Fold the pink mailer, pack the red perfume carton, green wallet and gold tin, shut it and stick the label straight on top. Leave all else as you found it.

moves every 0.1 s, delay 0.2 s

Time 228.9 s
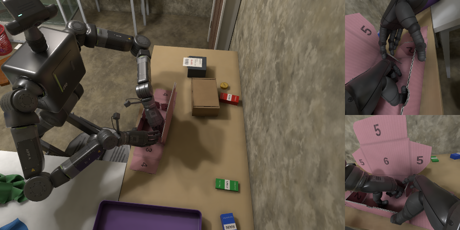C554 R475746402524569568596493474096t515492623i523603624m513610622r486604621l472603603e380725326 L482762415500600499453501588017t517476607i517430608m506456574r490459566l479461560e462707515

Rt500499500i499500500m492497502 L498506501t500504500i499489504
R500510499t500497499i499502499 L499487501t499509501i498482504
R499510500t499501501i499500500m491494502r502494500l500497502 L499466500502499501500t498510503i497478505
Rt499502501 L502447498i498486502
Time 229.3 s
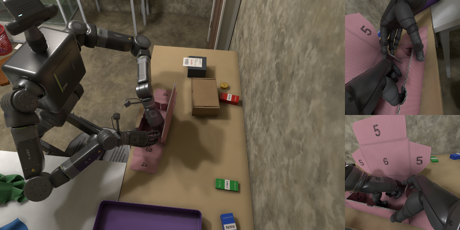C554 R475746402524569568596492473096t516492624i522600626m513608624r485602621l472601604e380725326 L482762415500600500453500588018t517477607i517430608m506456574r490459566l479461560e463707515

Rt499502501 L502443502500501500500i499500499
R498510501m492495501r502497501 L503448514499506500500i500504498
Ri499500500 L503462531497512500500i500506498e496476535
L505477551495520500500i501505499
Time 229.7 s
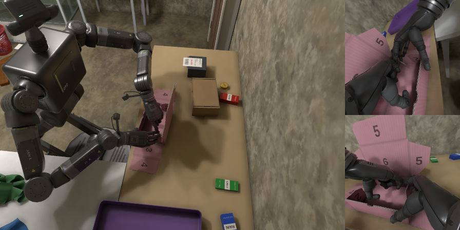C554 R475746402525569568596492473096t515491624i522601626m512607624r486599621l472596607e379725326 L481746415500600501453499588037t515486609i514412612m506456574r490459566l479461560e465700515

L507487565494525499500
L508492572493528499500
R499510500 L508495571493528499500
Rt500501500 L510500568493526500500
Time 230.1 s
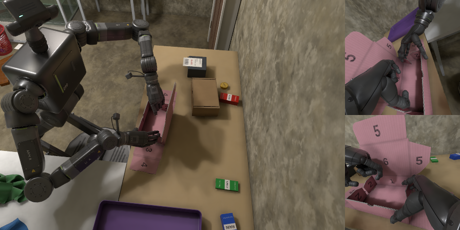C554 R475746402525569568596492473096t515490624i522600626m512608624r486599621l472596607e379726326 L483735433500600496475504597033t515486610i515419611m506456574r490459566l479461560e460693534

L513508567494522500500
L518522561495515501500
L521534556496509501500
L520541547496506501500e491510505
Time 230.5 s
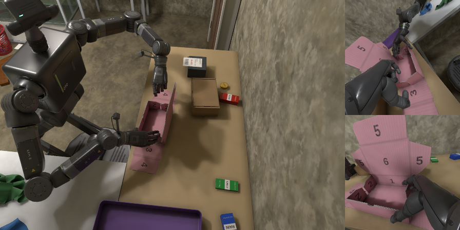C554 R475746402525569568596492473096t515491624i522600626m512608624r486599621l472596607e379725326 L486734456499599488506512599033t515486610i515419611m506456574r490459566l479461560e448692551

L517542538497504500500
L510542521
L503539506501501500500
L500528498
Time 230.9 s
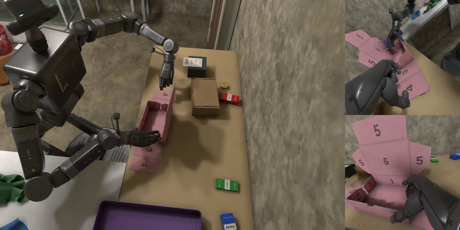C554 R475746402525569568596492473096t515491624i522600626m512608624r486599621l472596607e379725326 L494747477496598481519519596033t515486610i515419611m506456574r490459566l479461560e443696554

L500515497
L501506498
hold
L500500499500500500500t501501500
